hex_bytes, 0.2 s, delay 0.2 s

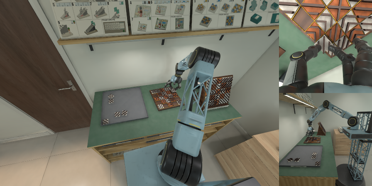R 398 837 861, 0 100 0, -86 0 50, 21, tips 0 -26 176, 30 94 176, 0 19 179, -30 95 176. Base. Head -14 47. Camera 920, 0 73 68, 100 0 0

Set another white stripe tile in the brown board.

8017FF80E800800800F5B800800800800800800800800800800800800800800800800800
